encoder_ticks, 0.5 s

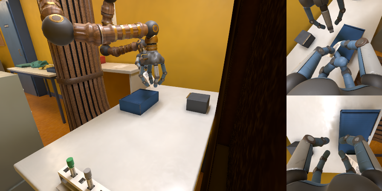R joints 35 49 -94 101 47 -93 -69, 593 -34 166, 3 0 -100, -71 71 -2, 52, tips 0 -36 179, 35 0 179, 0 36 179, -36 0 179. L joints -11 -27 10 128 44 -66 69, 479 94 195, 51 -60 -61, -46 -79 40, 0, tips 0 42 179, 8 -1 177, 0 26 114, -7 0 176. Torso joints 564. Base. Camera 968 -741 401, -50 79 -36, 85 52 -4
2443,2608,982,3192,2586,988,1258,52,0,-36,179,35,0,179,0,36,179,-36,0,179,1927,1743,2164,3508,2550,1295,2827,0,0,42,179,8,-1,177,0,26,114,-7,0,176,564,0,0,2048

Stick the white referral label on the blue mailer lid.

2442,2608,983,3190,2587,989,1257,52,0,-35,179,36,0,179,0,36,179,-35,0,179,1912,1697,2030,3429,2593,1561,2715,0,0,42,179,-2,-1,172,0,26,114,3,0,170,564,0,0,2048
